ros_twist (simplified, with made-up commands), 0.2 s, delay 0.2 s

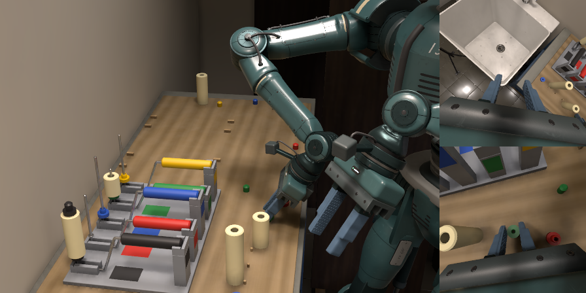R 381 -114 36, 47 -27 -84, -50 -86 0, 25. L 479 298 283, 54 0 -84, 0 -100 -1, 44. Base. Camera 852 896 807, -29 -83 -48, -94 34 -2

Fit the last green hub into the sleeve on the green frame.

right_twist: {linear: {x: 0.036, y: -0.018, z: 0.084}, angular: {x: 0.00, y: 0.00, z: 0.00}}
right_gripper: {position: 0.000}
left_twist: {linear: {x: 0.000, y: 0.000, z: 0.000}, angular: {x: 0.00, y: 0.00, z: 0.00}}
left_gripper: {position: 0.044}
cmd_vel: {linear: {x: 0.000, y: 0.000}, angular: {z: 0.00}}
